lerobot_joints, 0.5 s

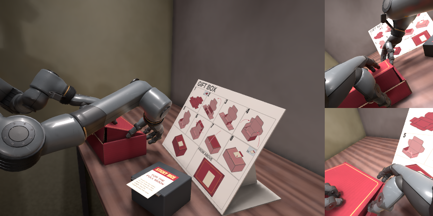R joints 43 33 -25 73 78 -74 21, 652 -116 81, -43 56 -71, 90 34 -28, 73, tips 17 2 124, 28 91 125, 6 91 125, -17 91 121. L joints 36 20 -60 113 -5 -88 78, 526 -66 120, 24 -14 -96, -97 -4 -23, 87, tips 17 3 124, 28 -99 125, 6 -101 124, -17 -100 121. Torso joints 609. Base. Camera 336 -851 429, 47 83 -29, 87 -49 2
{"right_j1.pos": 43.5, "right_j2.pos": 32.7, "right_j3.pos": -24.7, "right_j4.pos": 72.8, "right_j5.pos": 78.4, "right_j6.pos": -74.2, "right_j7.pos": 21.3, "right_grip.pos": 76, "right_thumb_x.pos": 16.9, "right_thumb_y.pos": 1.6, "right_thumb_z.pos": 123.7, "right_index_x.pos": 27.6, "right_index_y.pos": 91.2, "right_index_z.pos": 125.0, "right_middle_x.pos": 5.6, "right_middle_y.pos": 91.5, "right_middle_z.pos": 124.5, "right_ring_x.pos": -16.6, "right_ring_y.pos": 91.3, "right_ring_z.pos": 121.2, "left_j1.pos": 36.1, "left_j2.pos": 20.2, "left_j3.pos": -60.1, "left_j4.pos": 113.4, "left_j5.pos": -5.2, "left_j6.pos": -88.5, "left_j7.pos": 77.7, "left_grip.pos": 91, "left_thumb_x.pos": 16.6, "left_thumb_y.pos": 3.4, "left_thumb_z.pos": 124.1, "left_index_x.pos": 28.4, "left_index_y.pos": -99.1, "left_index_z.pos": 124.7, "left_middle_x.pos": 5.6, "left_middle_y.pos": -101.1, "left_middle_z.pos": 124.5, "left_ring_x.pos": -17.4, "left_ring_y.pos": -100.4, "left_ring_z.pos": 120.8, "t1.pos": 609.2, "forward.pos": 0.0, "left.pos": 0.0, "turn_left.pos": 0.0}

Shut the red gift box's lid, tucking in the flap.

{"right_j1.pos": 42.6, "right_j2.pos": 33.4, "right_j3.pos": -24.1, "right_j4.pos": 74.0, "right_j5.pos": 78.4, "right_j6.pos": -74.0, "right_j7.pos": 21.2, "right_grip.pos": 72, "right_thumb_x.pos": 14.4, "right_thumb_y.pos": 5.5, "right_thumb_z.pos": 123.5, "right_index_x.pos": 27.3, "right_index_y.pos": 90.4, "right_index_z.pos": 124.8, "right_middle_x.pos": 5.6, "right_middle_y.pos": 91.3, "right_middle_z.pos": 124.5, "right_ring_x.pos": -16.7, "right_ring_y.pos": 91.3, "right_ring_z.pos": 121.1, "left_j1.pos": 35.0, "left_j2.pos": 18.9, "left_j3.pos": -60.8, "left_j4.pos": 114.6, "left_j5.pos": -3.2, "left_j6.pos": -93.7, "left_j7.pos": 76.0, "left_grip.pos": 92, "left_thumb_x.pos": 16.7, "left_thumb_y.pos": 6.0, "left_thumb_z.pos": 123.6, "left_index_x.pos": 28.2, "left_index_y.pos": -99.0, "left_index_z.pos": 124.4, "left_middle_x.pos": 5.6, "left_middle_y.pos": -97.1, "left_middle_z.pos": 124.4, "left_ring_x.pos": -17.4, "left_ring_y.pos": -98.0, "left_ring_z.pos": 120.7, "t1.pos": 609.0, "forward.pos": 0.0, "left.pos": 0.0, "turn_left.pos": 0.0}
